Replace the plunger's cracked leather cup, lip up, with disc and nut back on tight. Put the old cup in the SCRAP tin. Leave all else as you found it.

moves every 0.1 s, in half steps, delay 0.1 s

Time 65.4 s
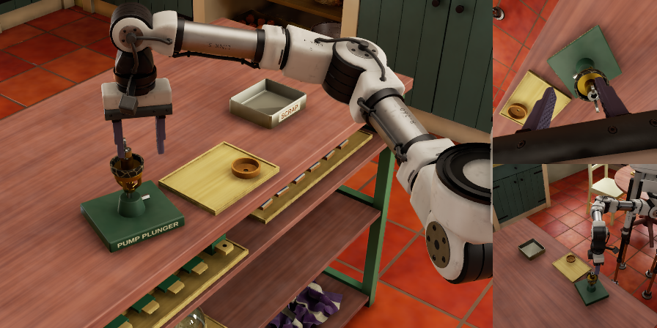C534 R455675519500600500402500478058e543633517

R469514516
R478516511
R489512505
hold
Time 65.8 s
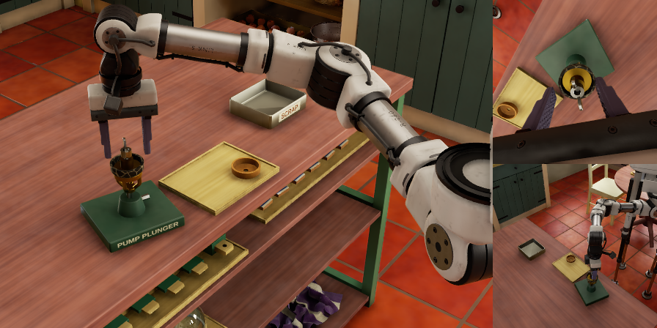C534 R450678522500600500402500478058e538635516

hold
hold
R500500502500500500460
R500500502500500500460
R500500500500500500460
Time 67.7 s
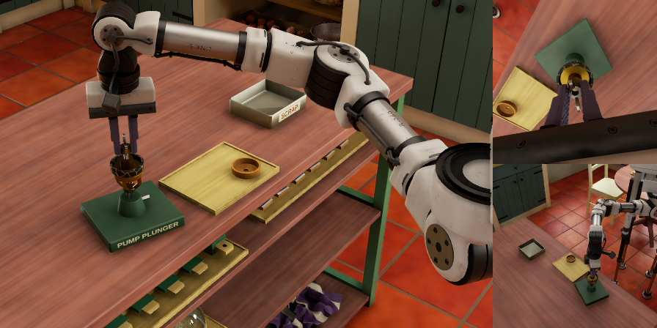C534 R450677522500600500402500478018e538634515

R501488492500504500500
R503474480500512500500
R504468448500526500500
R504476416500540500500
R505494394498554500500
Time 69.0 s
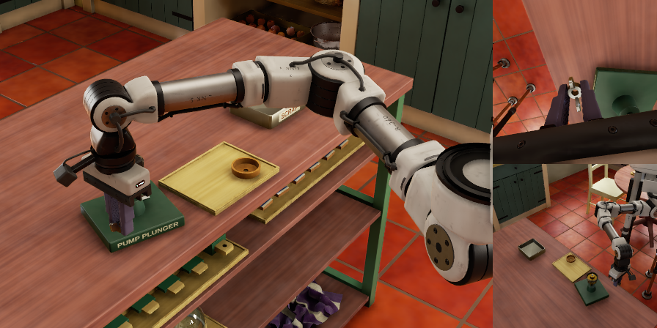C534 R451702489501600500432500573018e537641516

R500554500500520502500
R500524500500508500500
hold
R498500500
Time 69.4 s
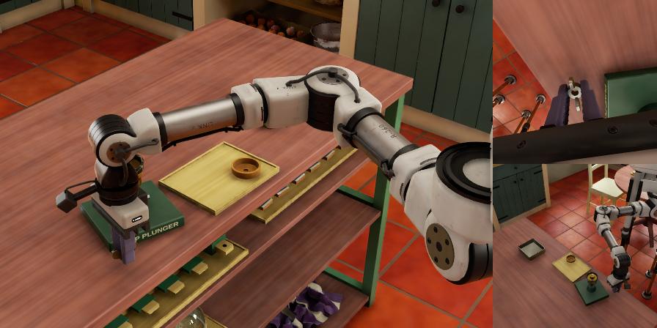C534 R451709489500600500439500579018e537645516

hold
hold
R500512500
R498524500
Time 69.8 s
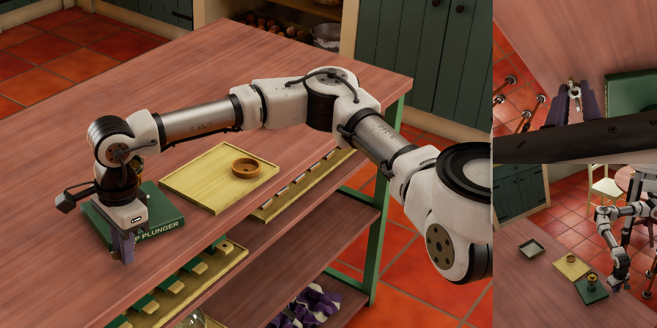C534 R451709489500600500439500579018e537645516

R498530500
R500526500
hold
hold
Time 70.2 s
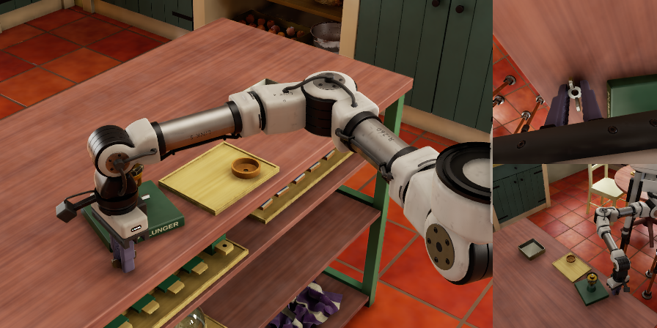C534 R451714489500600500439500579018e536647516

R500504502
hold
hold
R500504500500500500521
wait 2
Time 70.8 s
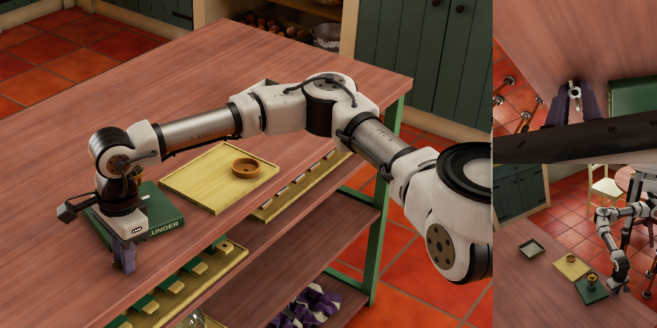C534 R451715489500600500439500579034e536647516

hold
hold
hold
R500494498
R500480498
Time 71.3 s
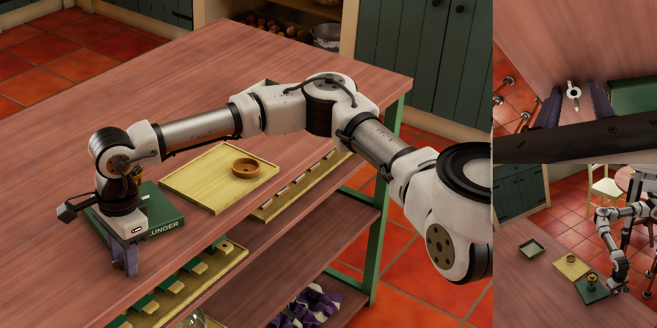C534 R451714489500600500439500579039e536647516

R500458500502506502500
R500438500501514504500
R499418504503528508500
R497400508504544513500
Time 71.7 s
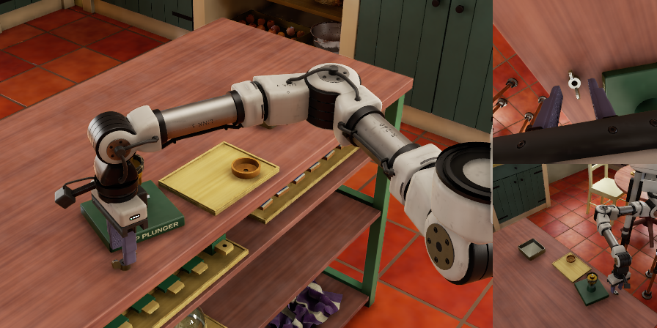C534 R451700490496600502450496587039e538641517

R498392514506558517500
R497390522505566519500
R495394536503570523500
R495402552500572526500
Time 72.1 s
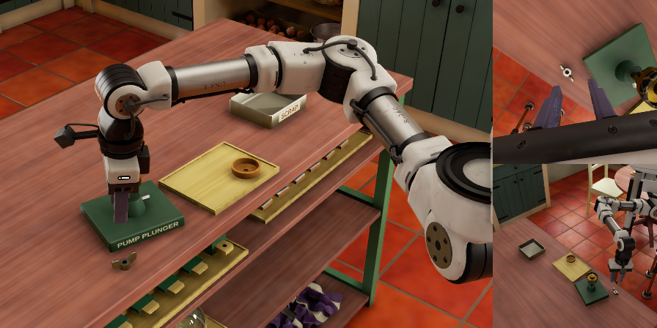C534 R450678495484598510496489599039e543629516

R495424574498572528500e541472508
R494456596498568528500
R495488606496562526500
R495510604495554523500
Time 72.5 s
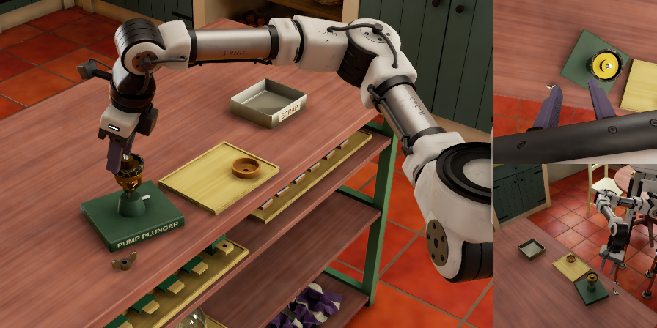C534 R449670512474595518538493592039e552625519

R496522582495540518500
R499530548496524512500
R499524520499512506500
R499514506
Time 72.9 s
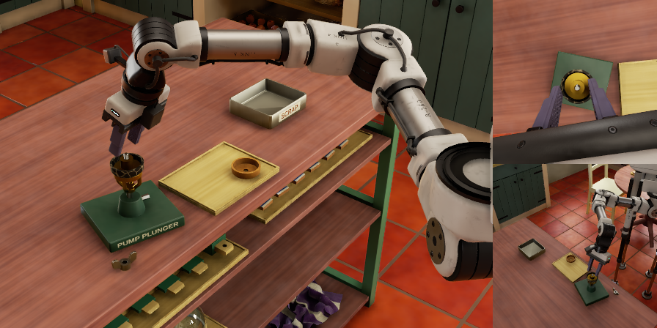C534 R449676523469593521557500582039e556629521

hold
hold
hold
R500510498
R500522498
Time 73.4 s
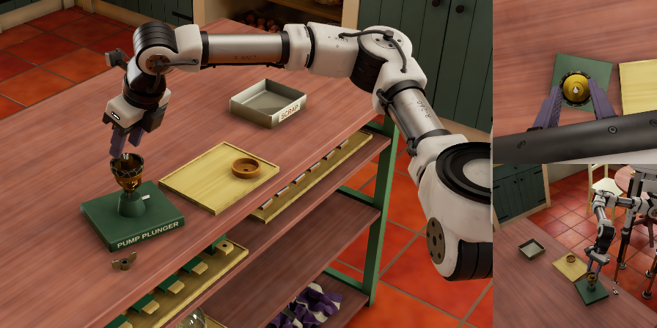C534 R449677523469593521557500582039e556629521

R500528498
R500526500
hold
R500506500
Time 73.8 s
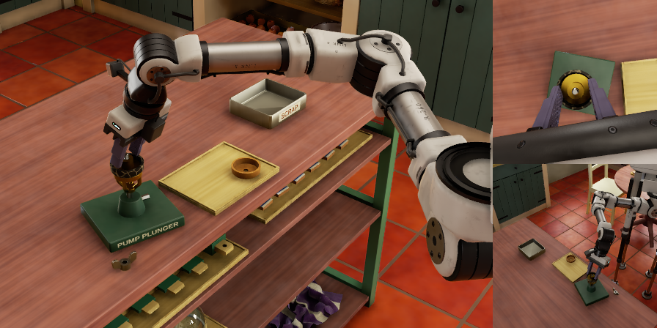C534 R449681523469593521556500583039e556632521

hold
R500500500500500500462
hold
hold
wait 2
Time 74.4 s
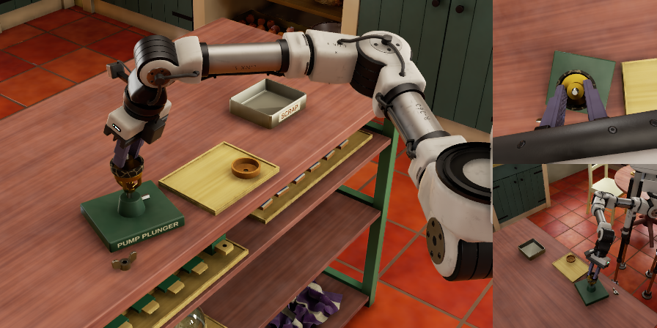C534 R449681523469593521556500583022e556632521

hold
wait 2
R500488500
R500472498
R498454498
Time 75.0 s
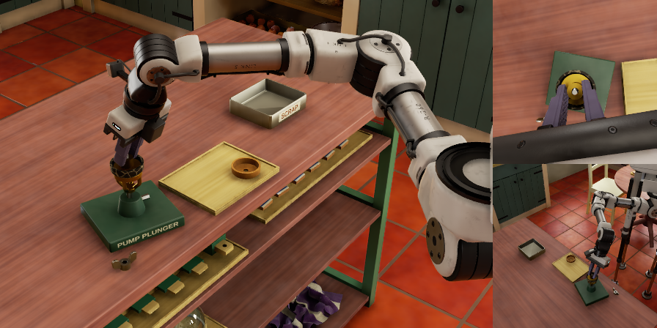C534 R449678523469593521557500582021e556630521

R497444493500498500500
R486446474500496500500
R473454450500494502500
R460470426500492500500
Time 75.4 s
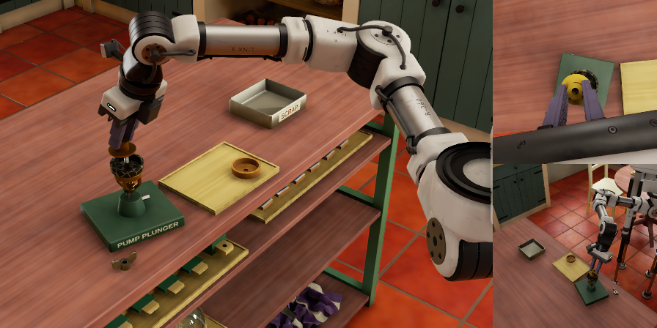C534 R445668517468593521554500584021e553625519

R452488412500490500500
R449510408500488500500
R452532414500486500500
R460560429500486500500
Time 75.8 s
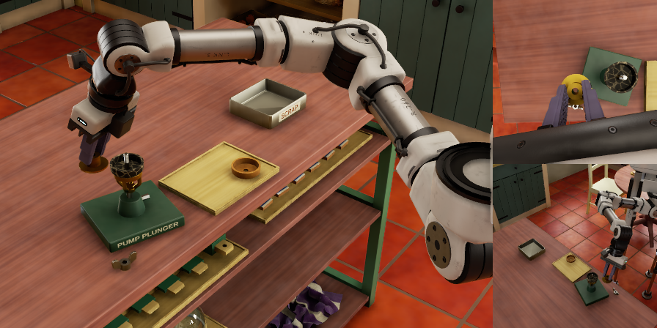C534 R436670501467593518548500588021e541625514

R470582445500488500500
R479598463500488500500
R487602476500488502500
R492602487500490502500
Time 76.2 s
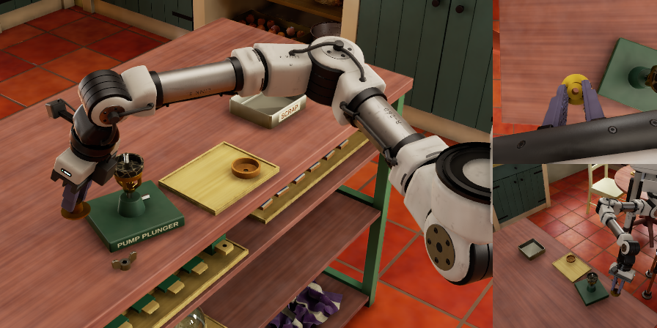C534 R431691492465593515539500592021e536633514

R497596493500490500500
R499574496
R500548498
R500520500
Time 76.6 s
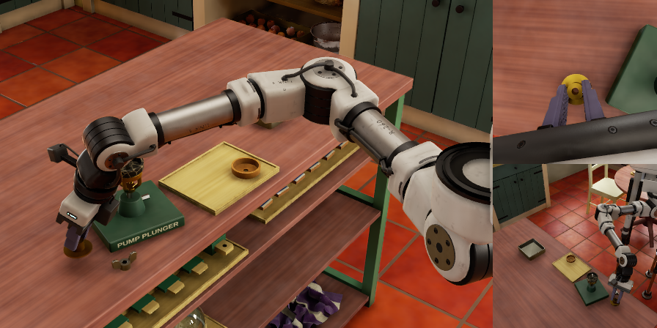C534 R430704491465593514536499593021e535641515

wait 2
R500498500
hold
R500506500
R502518500
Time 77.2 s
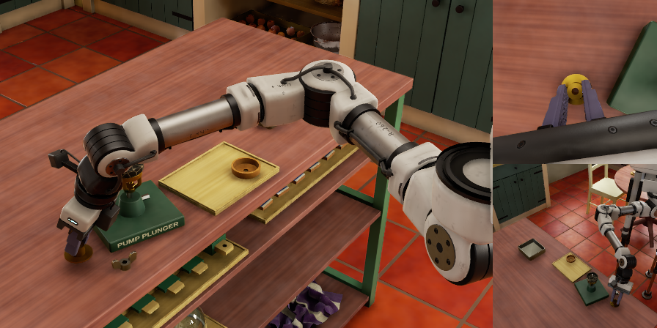C534 R430705491465593514536499593021e535642515

R502526500
R500528500
R500520500
R500510500
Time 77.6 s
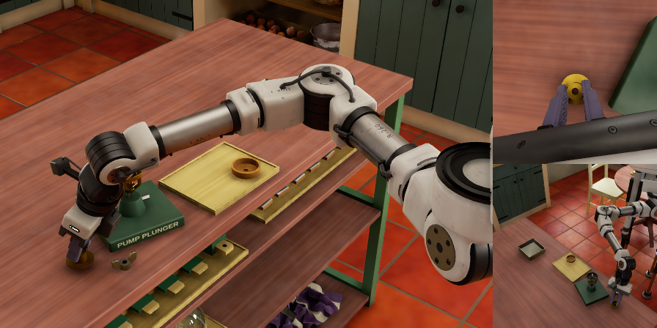C534 R431710491465593514536499593021e535644515

hold
hold
R500502500500498500518
hold
R500502500500500500500
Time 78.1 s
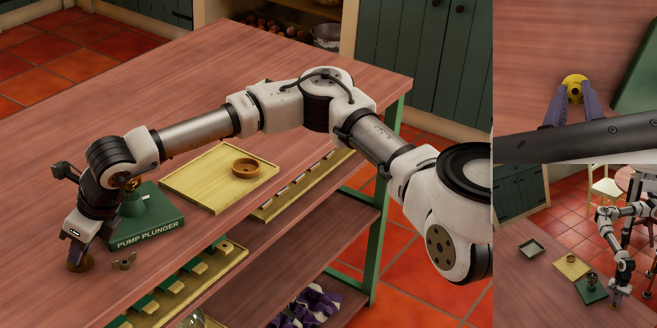C534 R431711491465593513535500594030e535645515

R500500500
hold
hold
R500492500
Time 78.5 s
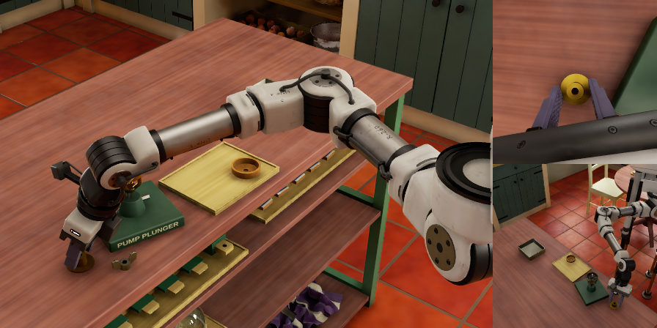C534 R431711491465593514535500594039e535645515

R500480500
R500456500500502502538
R502428502502506502500
R503406507503508505500
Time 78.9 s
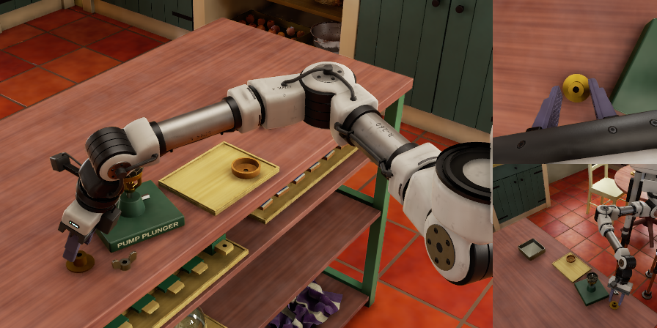C534 R431700491464592515538499593039e536640515

R506396511503510505500
R509396520503512507500
R514398528503512507500
R524408542503512507500e537464507
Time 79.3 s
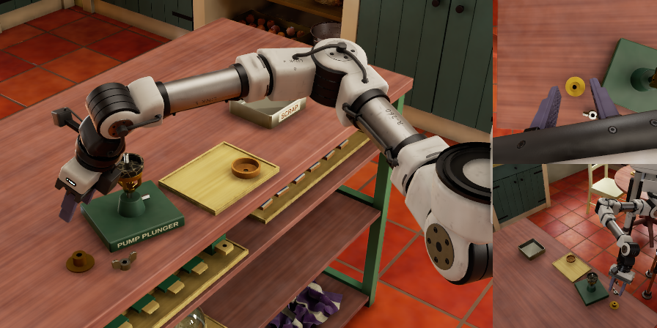C534 R432681495462590520544499590058e539630515

R534424557503512507500
R542448575503512507500
R548474588505512507500
R552500590503512507500
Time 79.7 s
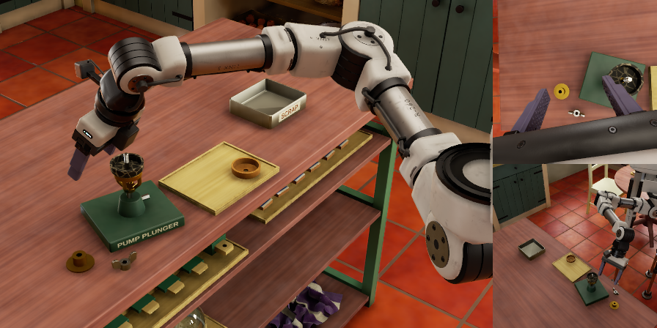C534 R441670509459588525552499586077e551626518

R550518586503510507500
R539528566501506504500
R523530540502504502500
R508524515
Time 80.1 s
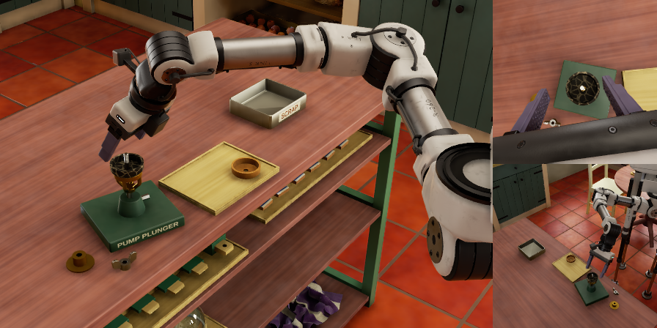C534 R449675523458586529556500583077e562629522

R502514502
hold
hold
hold
R500508500
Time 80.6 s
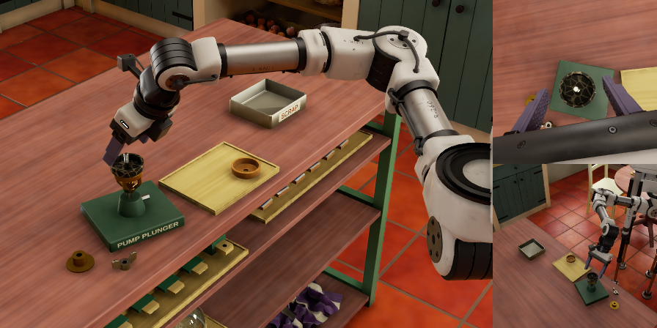C534 R449676523458586529556500583077e563630522

R498520500
R498532502
R500536500
R500530500
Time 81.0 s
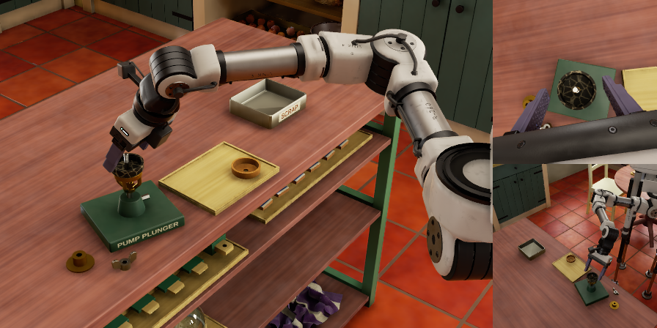C534 R449681523458586529556500583077e562632523

R500522500
R500512500
hold
hold
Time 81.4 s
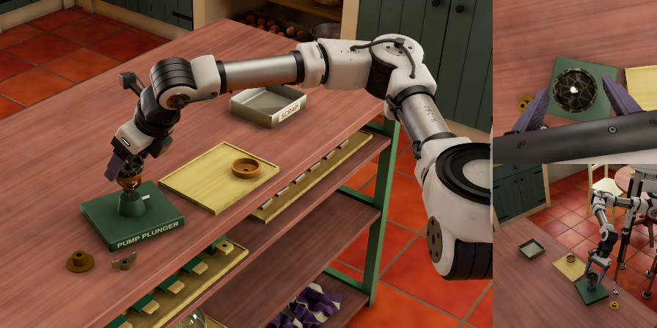C534 R449684523458586529556500583077e563634523

R500500500500500502476
hold
R500500500500500500500
hold
hold
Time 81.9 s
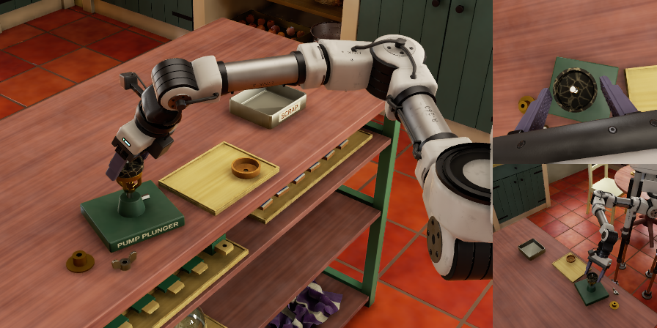C534 R449684523457586529556500583058e563634523

hold
hold
hold
R500484500
R500468500
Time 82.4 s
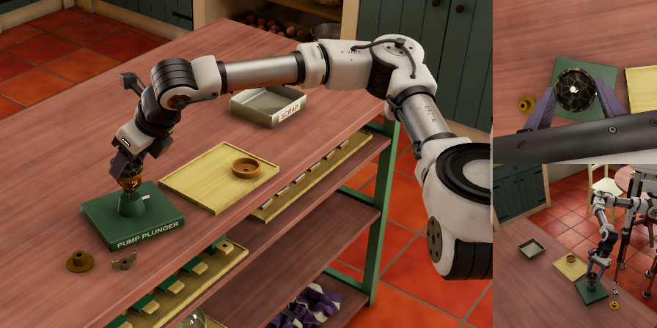C534 R449684523457586529556500583056e563633523

R500450500
R503442505500502500500
R516440527500504500500
R533448553498508500500
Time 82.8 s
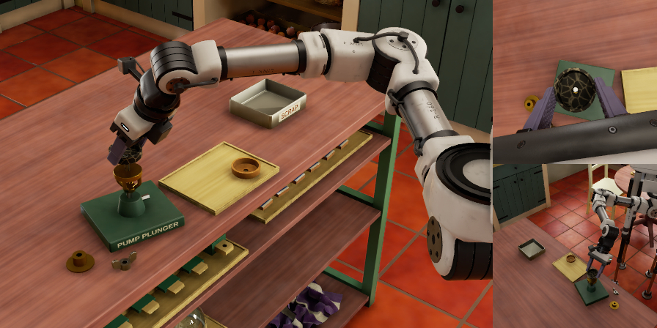C534 R450672524458586530557500582056e564628522

R549462580498510498500
R557474595498512498500
R560482600498514498500
R562486602500516500500
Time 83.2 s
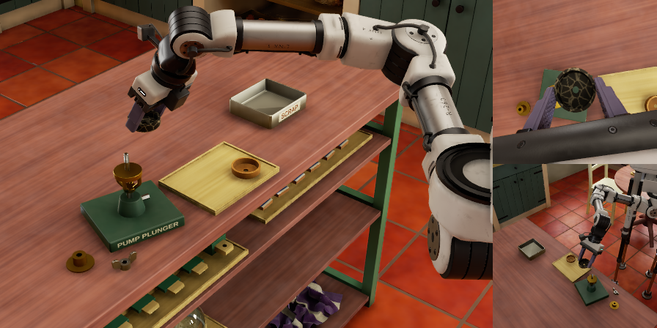C534 R462666542461587532564500577056e574627522

R562490602500516500500
R562494602500516498500
R562496602498518498500
R562498602500518498500
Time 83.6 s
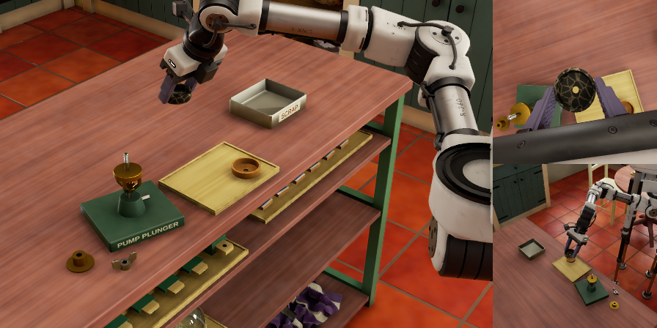C534 R475665562466587535572500569056e582628523

R564498602500520500500
R564500602500520500500
R562502602500518500500
R562506604502518500500
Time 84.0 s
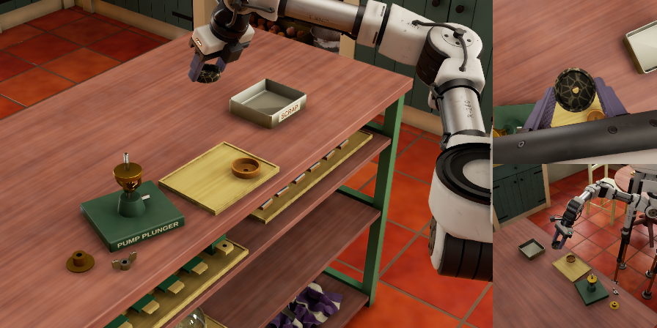C534 R488665583471587539581500559056e585629523

R562510602502520500500
R562516602502520500500
R560524600502518500500
R559532597502518500500
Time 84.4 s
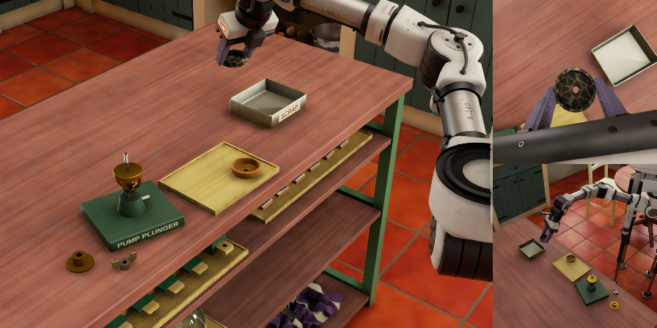C534 R501668603476587543588500548056e585632523

R557542593502518500500
R554552589504516501500
R547570580504514501500
R541584569502514502500
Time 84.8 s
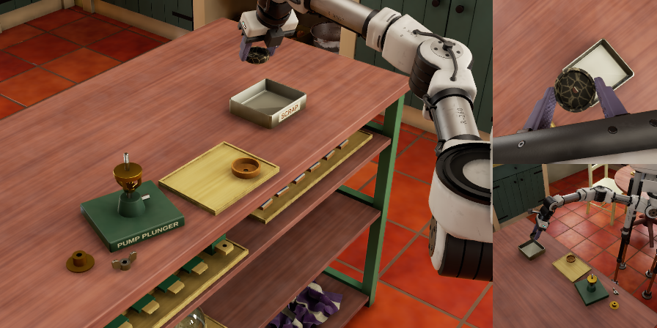C534 R513679621481586547593500538056e581638525

R529596551502514502500
R519598535502512500500
R508580517502508500500
R503554507502504500500
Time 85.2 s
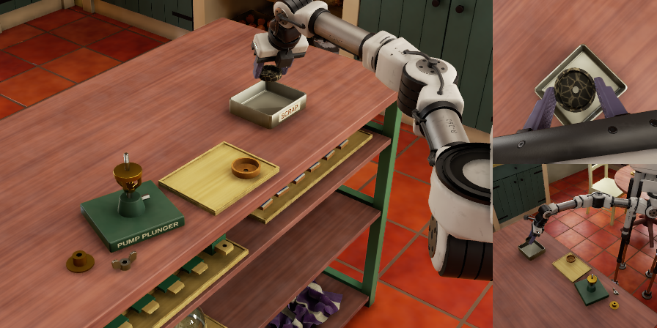C534 R517698629485586548595500530056e578648526

R500526500
hold
hold
hold
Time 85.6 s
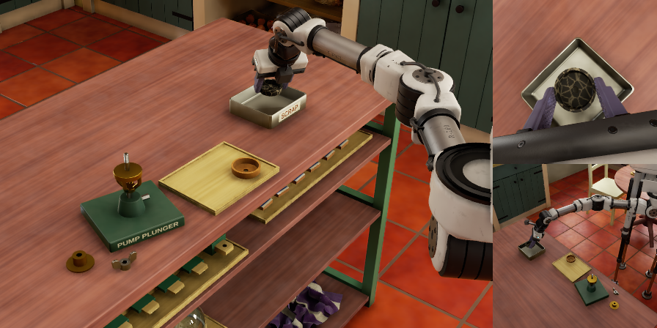C534 R517701629485586549595500530056e578650526

R497512495
R495528493
R497542493
R499544496
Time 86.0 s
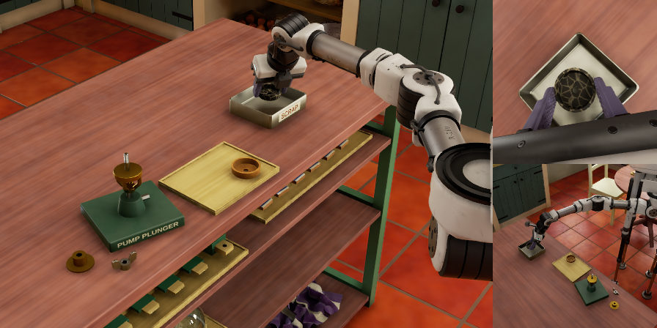C534 R517707627485586549595500530056e579652526

R500538498
R500526500
R500512500
R500504500
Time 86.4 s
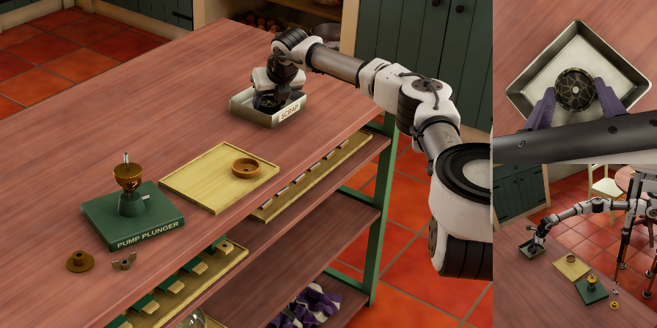C534 R517711627485586549595500530056e579655526

hold
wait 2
R500500500500500500513
hold
hold
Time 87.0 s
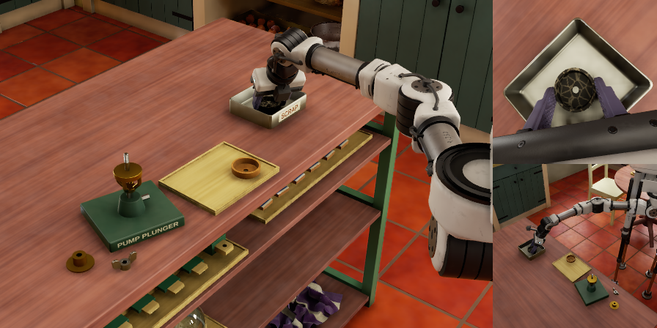C534 R517712627485586549595500530062e579655526

hold
hold
hold
R500492500
R500476500
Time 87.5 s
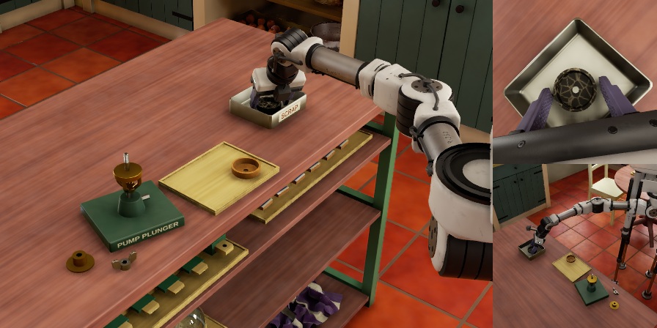C534 R517711627485586549595500530069e579654526

R500458498
R499442496
R495438477498498500508
R490444446496496497500
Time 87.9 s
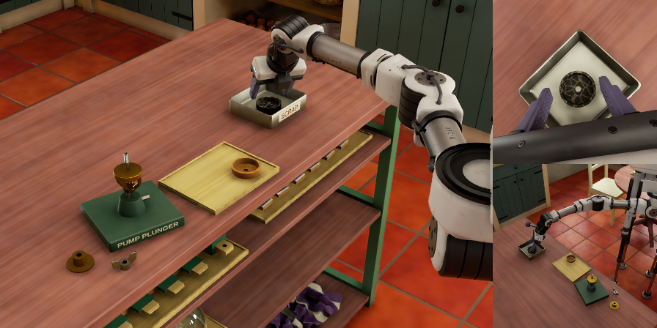C534 R516699624484586548595500531069e581649526

R486458415494492497500
R483474394494490497500
R480488384492490497500
R479496382491488495500
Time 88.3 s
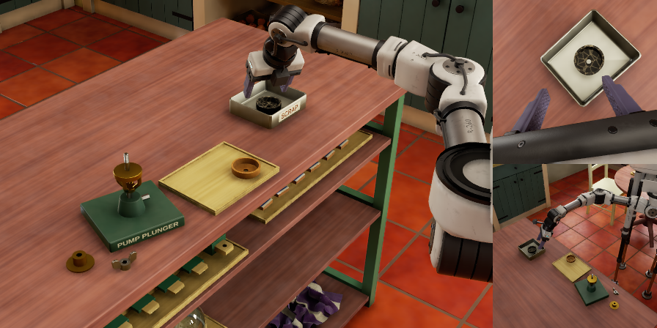C534 R513694606484588545593499536077e593643524

R477502381491488495500
R479504380491486495500e529496494
R479510380490486497500e527500494
R479516382490488497500
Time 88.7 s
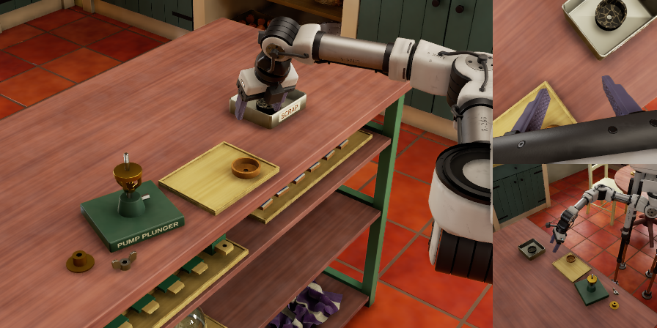C534 R508695583482591539590499544077e600641522

R480526386490490497500
R481538394492490497500
R485548419494492499500
R490548454496494499500
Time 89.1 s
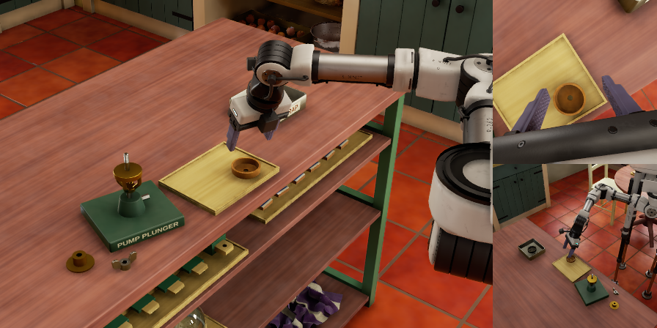C534 R504701562481592533587499550077e602642522

R497534481
R499516494
R500504498498500500500
hold
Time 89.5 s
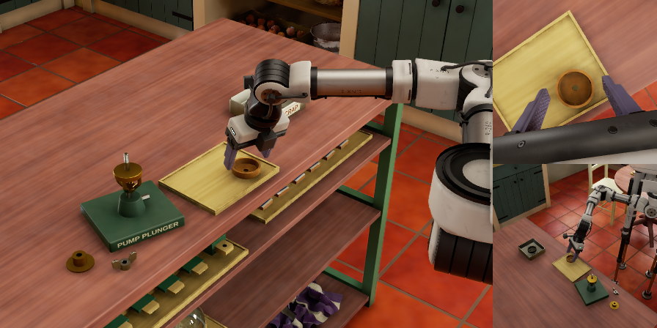C534 R503705560481593532586500551077e602644522

hold
R498508500
R496518499
R498524500
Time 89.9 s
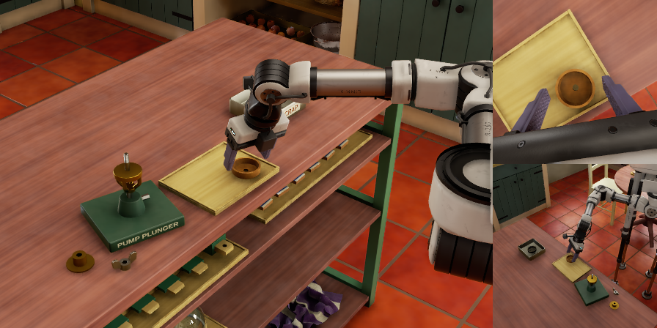C534 R503708559481593532586500551077e602645522

R500522500
R500514500
hold
hold
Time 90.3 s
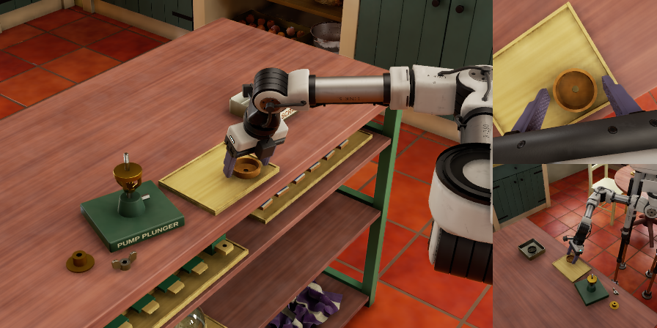C534 R503710559481593532586500551077e602647522

R500500500500500500477
hold
hold
hold
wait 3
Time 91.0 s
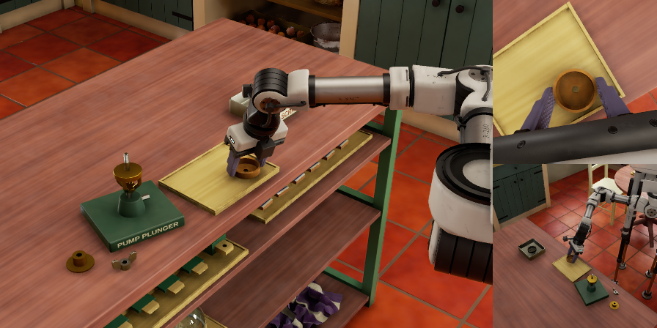C534 R503710559481593532586500551056e602647522

hold
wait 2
R500484500500498500500
R500464500
R496434497500494500500
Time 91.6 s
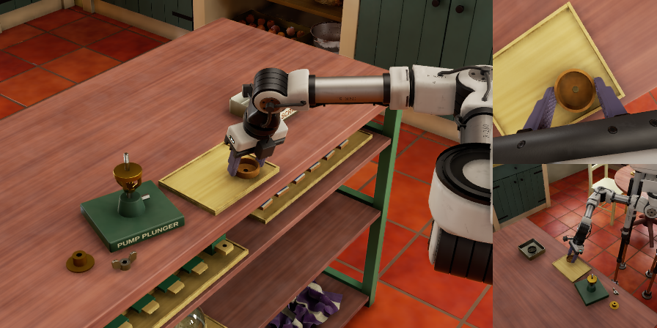C534 R503707559481593531586500552055e602645522

R493410495500490500500
R487394490500488500500
R478390483500488500500
R467394475498486498500
